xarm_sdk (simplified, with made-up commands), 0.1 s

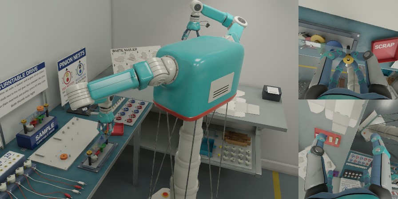R 341 -375 438, 1 1 -100, 0 100 1, 126, tips 0 -73 123, 72 0 123, 0 72 123, -72 0 123. L 303 337 82, 0 0 -100, 100 -9 0, 21, tips 0 17 122, 17 0 122, 0 -17 122, -18 0 122. Base. Camera -705 1066 925, 62 -64 -46, -70 -71 5
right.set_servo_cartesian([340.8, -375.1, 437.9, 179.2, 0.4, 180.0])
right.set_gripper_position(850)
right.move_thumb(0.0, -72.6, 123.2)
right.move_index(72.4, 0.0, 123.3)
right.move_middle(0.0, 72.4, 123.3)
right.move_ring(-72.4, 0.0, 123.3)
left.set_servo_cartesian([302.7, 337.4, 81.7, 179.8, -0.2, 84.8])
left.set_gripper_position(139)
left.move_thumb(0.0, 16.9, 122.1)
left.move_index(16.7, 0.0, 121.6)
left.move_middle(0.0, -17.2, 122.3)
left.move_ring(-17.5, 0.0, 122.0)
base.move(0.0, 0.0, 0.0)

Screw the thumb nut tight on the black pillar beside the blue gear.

right.set_servo_cartesian([340.6, -374.9, 438.0, 179.2, 0.4, 180.0])
left.set_servo_cartesian([302.0, 338.4, 81.6, 179.8, -0.2, 67.8])
left.set_gripper_position(128)
left.move_thumb(0.0, 17.9, 122.1)
left.move_index(17.7, 0.0, 121.6)
left.move_middle(0.0, -18.2, 122.3)
left.move_ring(-18.5, 0.0, 122.0)
